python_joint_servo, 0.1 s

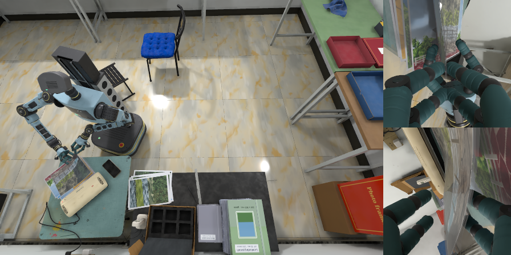R joints 54 61 -107 99 -148 -32 44, 423 -104 56, 37 90 -21, -46 -2 -89, 35, tips 19 -26 131, 19 26 131, -19 26 131, -19 -26 131. L joints -23 3 -56 117 -55 -45 -138, 345 -93 92, 83 -35 -42, 39 -17 91, 0, tips 19 5 132, 19 -10 132, -19 -5 131, -19 5 131. Torso joints 312. Base. Camera 471 968 1462, -40 -15 -90, -31 95 -2
right.servo_j([0.943, 1.062, -1.861, 1.727, -2.588, -0.563, 0.768])
right.gripper.move(0.035)
right.move_thumb(0.019, -0.026, 0.131)
right.move_index(0.019, 0.026, 0.131)
right.move_middle(-0.019, 0.026, 0.131)
right.move_ring(-0.019, -0.026, 0.131)
left.servo_j([-0.401, 0.056, -0.981, 2.034, -0.962, -0.780, -2.417])
left.gripper.move(0.000)
left.move_thumb(0.019, 0.005, 0.132)
left.move_index(0.019, -0.010, 0.132)
left.move_middle(-0.019, -0.005, 0.131)
left.move_ring(-0.019, 0.005, 0.131)
torso.move(0.312)
base.move(0.000, 0.000, 0.000)

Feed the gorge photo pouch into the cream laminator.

right.servo_j([0.942, 1.062, -1.857, 1.721, -2.591, -0.568, 0.758])
right.gripper.move(0.029)
right.move_thumb(0.019, -0.021, 0.131)
right.move_index(0.019, 0.021, 0.131)
right.move_middle(-0.019, 0.021, 0.131)
right.move_ring(-0.019, -0.021, 0.131)
left.servo_j([-0.405, 0.061, -0.981, 2.023, -0.993, -0.759, -2.388])
left.move_thumb(0.019, -0.021, 0.115)
left.move_index(0.019, 0.027, 0.106)
left.move_middle(-0.019, 0.030, 0.105)
left.move_ring(-0.019, -0.030, 0.105)
